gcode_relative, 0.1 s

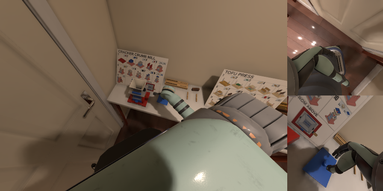R 337 -382 911, 1 0 -100, 63 -78 0, 33, tips 12 16 104, 18 62 105, 3 62 105. L 160 205 618, 53 -68 -51, 27 -43 86, 81, tips 13 10 103, 18 -89 104, 3 -90 105. Base. Head -29 57. Camera 52 -34 1562, 47 -26 -84, -48 -88 0

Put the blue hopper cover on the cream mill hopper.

T1 G91 G1 X0.6 Y0.0 Z-2.2 A0.0 B0.0 C0.0 S32.8
